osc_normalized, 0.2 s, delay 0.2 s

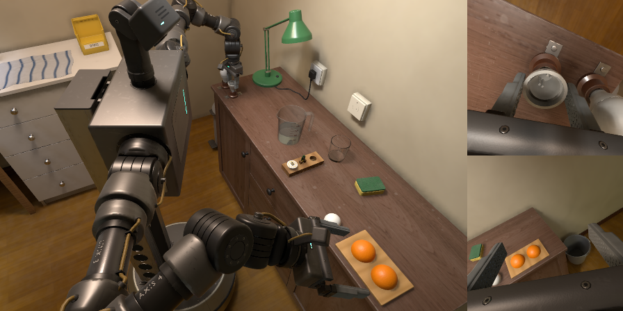R 509 -438 423, 91 4 -42, 4 -100 -1, 110. L 271 680 74, 0 0 -100, -58 82 0, 52. Base. Camera 298 -701 984, -2 69 -72, 100 1 -1

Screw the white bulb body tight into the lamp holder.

[0.000, 0.000, 0.000, 0.000, 0.000, 0.000, -1.00, 0.002, -0.004, -0.002, -0.001, 0.001, -0.633, 0.17, 0.000, 0.000, 0.000]
